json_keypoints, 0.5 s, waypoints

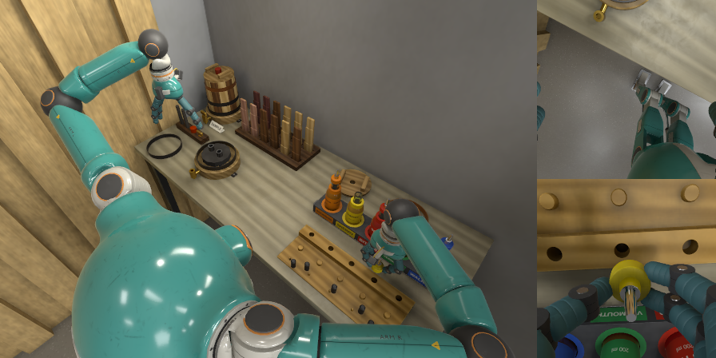R 446 -270 921, 1 0 -100, 1 100 0, 20, tips 0 -18 144, 12 21 146, -12 18 146. L 305 398 1173, 0 0 -100, 42 -91 0, 126, tips 0 75 145, 12 -74 147, -12 -74 147. Base. Camera -46 -370 1726, 47 51 -72, 70 -72 -5
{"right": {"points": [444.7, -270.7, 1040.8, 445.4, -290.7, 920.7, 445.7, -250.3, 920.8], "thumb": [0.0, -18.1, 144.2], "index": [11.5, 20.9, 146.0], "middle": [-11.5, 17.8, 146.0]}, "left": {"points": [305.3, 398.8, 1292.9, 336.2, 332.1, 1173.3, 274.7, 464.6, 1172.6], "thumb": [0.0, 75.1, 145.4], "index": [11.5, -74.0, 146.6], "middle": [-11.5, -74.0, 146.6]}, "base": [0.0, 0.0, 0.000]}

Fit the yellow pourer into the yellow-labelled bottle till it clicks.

{"right": {"points": [498.4, -209.1, 1133.7, 498.9, -218.8, 1013.4, 499.0, -193.7, 1014.0], "thumb": [0.0, 13.6, 126.5], "index": [11.5, -6.5, 134.5], "middle": [-11.5, -9.7, 133.5]}, "left": {"points": [305.7, 399.1, 1292.6, 336.5, 332.3, 1172.9, 275.0, 464.8, 1172.3]}}
